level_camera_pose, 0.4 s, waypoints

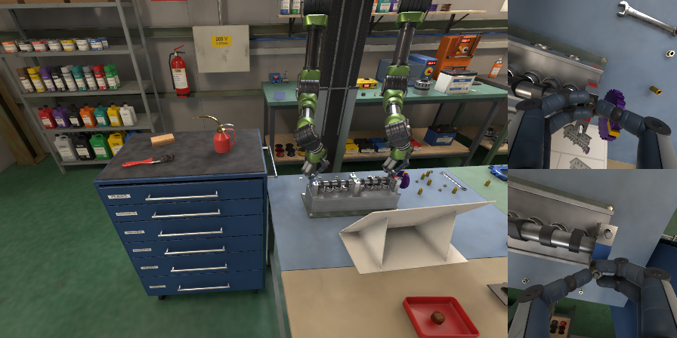R 262 648 901, -1 100 -1, -92 -1 -39, 4, tips 0 -8 129, 12 13 130, -12 12 131. L 633 650 919, -2 100 1, 96 1 28, 4, tips 0 12 129, 12 -12 131, -12 -7 130. Base. Camera 802, -1 56 83, 100 2 0
R566662475499600499408499461004t500500500i500500500m500500500 L658662480498600501596501528004t500500500i500500500m500500500 B500500500

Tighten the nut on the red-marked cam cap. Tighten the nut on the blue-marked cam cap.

R566662474500600500420500560000t500507495i500493497m500492496 L658662479499600501571501430000t500490495i500509495m500505497
